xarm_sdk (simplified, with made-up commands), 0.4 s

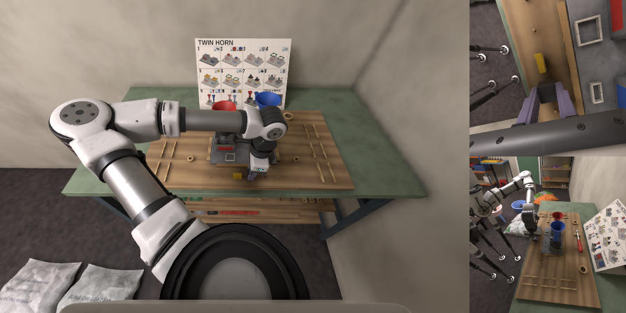R 568 -55 914, 1 14 -99, 100 -3 0, 27. Base. Head 0 52. Camera 245 0 1423, 61 0 -79, 0 -100 0
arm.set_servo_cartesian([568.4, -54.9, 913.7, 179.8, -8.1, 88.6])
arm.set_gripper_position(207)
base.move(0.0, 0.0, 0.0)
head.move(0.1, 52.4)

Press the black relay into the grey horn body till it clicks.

arm.set_servo_cartesian([590.3, -35.0, 947.3, 179.7, -8.1, 64.2])
arm.set_gripper_position(118)
